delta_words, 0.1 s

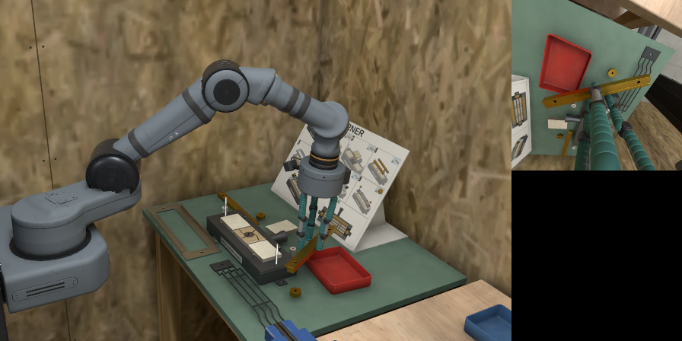R 149 707 1215, -7 100 4, -1 4 -100, 33. Base. Camera 826, 1 40 92, 100 -3 0

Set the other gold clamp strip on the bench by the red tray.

R right 28 down 23 near 38 tipnear 2 cw 14 tipright 2 close 33 B500500500
